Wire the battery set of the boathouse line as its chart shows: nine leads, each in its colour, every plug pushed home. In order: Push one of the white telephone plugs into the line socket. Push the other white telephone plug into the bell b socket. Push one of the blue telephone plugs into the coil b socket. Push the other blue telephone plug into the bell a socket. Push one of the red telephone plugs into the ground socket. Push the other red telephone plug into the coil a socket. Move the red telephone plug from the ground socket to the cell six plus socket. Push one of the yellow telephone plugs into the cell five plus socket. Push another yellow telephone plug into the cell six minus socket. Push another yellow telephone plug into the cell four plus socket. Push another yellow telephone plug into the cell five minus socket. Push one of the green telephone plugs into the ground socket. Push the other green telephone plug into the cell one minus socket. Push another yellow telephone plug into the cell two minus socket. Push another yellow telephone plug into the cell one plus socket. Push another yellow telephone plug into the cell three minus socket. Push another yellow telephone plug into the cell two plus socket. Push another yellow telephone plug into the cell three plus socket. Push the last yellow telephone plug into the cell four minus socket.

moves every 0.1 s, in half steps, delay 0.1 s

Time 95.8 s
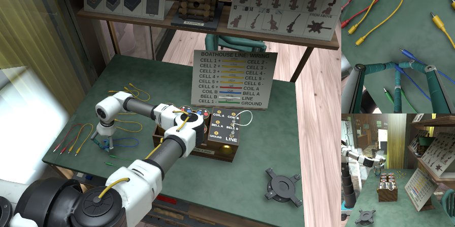C552 R412743392476597496596524512011t500486698i509503699m490505700e510657356

R466468496511500423500t500504499i489496496m512496496
R469482496511500423500
R470494497511500423500
R471502496509500425500
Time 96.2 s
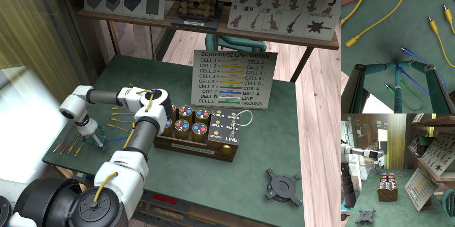C552 R409739392518598502598482512010t500487698i510501699m491505700e484645371

R474504496508500437500
R483506495507498460500
R487508496i489498497
R488508495
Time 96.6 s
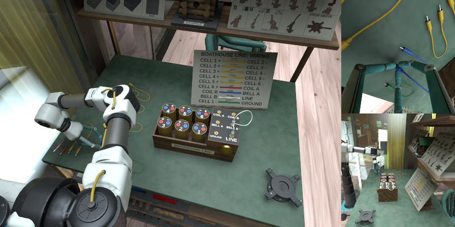C552 R408739392549587506586451511010t500487698i510501699m491505700e456643375

R483506495
R477504495t500502500i488498496
R476504494i488497496m511494496
R473504494
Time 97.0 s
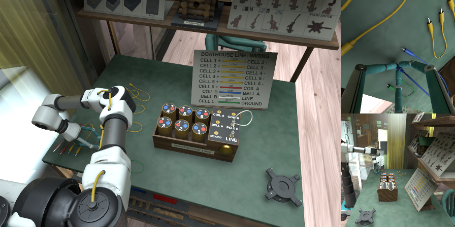C552 R406740392550586506586450511009t500489698i510502700m491506700e452644375

R477500495t500502499m510493496
R484490496
R494478497499500507500
R500462497497500519500t500501500m511494496
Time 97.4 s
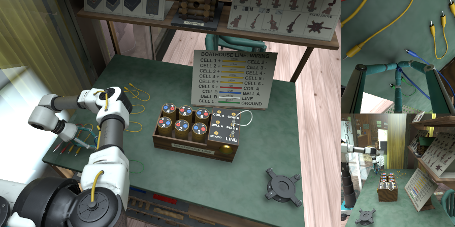C552 R402739391550587506586450511008t500489698i510501700m491505700e448645374

R508454500496500529500m512495496
R513454501496500534500m512496496
R513464501497502530500
hold
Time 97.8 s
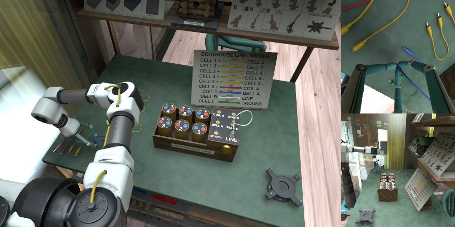C552 R403733391536593505592464512008t500489698i510501700m491505700e459641375

hold
R496498499499500501500
hold
hold
